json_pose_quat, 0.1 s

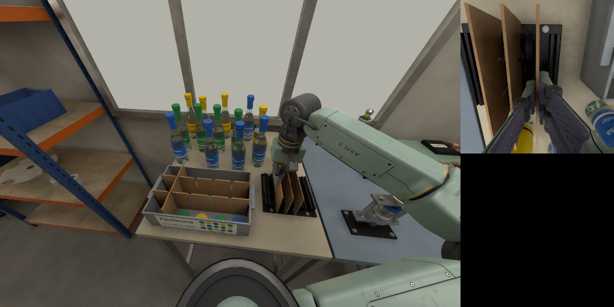R 594 -120 94, 0 0 -100, 0 100 0, 2. Base. Head 6 42. Camera 239 9 508, 74 8 -67, 11 -99 0
{"arm": {"position": [0.594, -0.120, 0.094], "rotation": [0.000, 0.000, 1.000, 0.000], "gripper": 0.002}, "base": [0.000, 0.000, 0.000], "head": [0.106, 0.735]}

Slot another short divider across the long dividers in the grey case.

{"arm": {"position": [0.594, -0.120, 0.097], "gripper": 0.000}, "head": [0.104, 0.734]}
